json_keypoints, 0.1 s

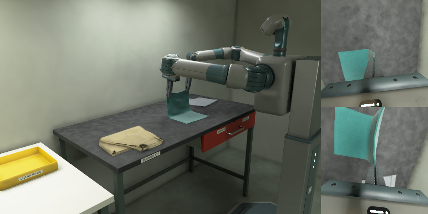R 736 -60 1026, 17 0 -98, 98 0 17, 3. L 736 142 1027, 17 0 -99, 99 0 17, 3. Base. Camera -485 1417 1432, 69 -67 -27, -70 -71 -2
{"right": {"points": [714.8, -59.8, 1144.5, 724.1, -59.9, 1024.3, 746.9, -59.9, 1028.3]}, "left": {"points": [716.0, 142.5, 1145.2, 747.7, 142.5, 1028.9, 725.0, 142.4, 1025.0]}, "base": [0.0, 0.0, 0.000]}

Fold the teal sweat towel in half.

{"right": {"points": [709.3, -59.7, 1143.1, 721.0, -59.7, 1023.3, 741.4, -59.7, 1027.0]}, "left": {"points": [710.1, 143.0, 1143.7, 741.8, 142.6, 1027.5, 722.1, 142.7, 1023.9]}}
